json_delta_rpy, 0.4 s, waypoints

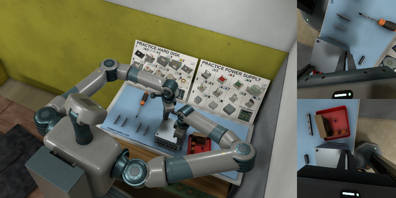R 456 -277 109, 0 0 -100, -100 -6 0, 8. L 558 -134 109, -1 0 -100, 76 64 0, 8. Base. Camera -365 -507 1496, 55 29 -78, 51 -86 4

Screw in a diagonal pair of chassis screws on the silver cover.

{"right": {"position": {"x": 0.1, "y": 0.6, "z": -0.7}, "rotation": {"roll": 0.0, "pitch": 0.0, "yaw": -0.9}, "grip": 0.00}, "left": {"position": {"x": 0.5, "y": -0.4, "z": -1.1}, "rotation": {"roll": -0.1, "pitch": 0.0, "yaw": -1.0}, "grip": 0.00}}
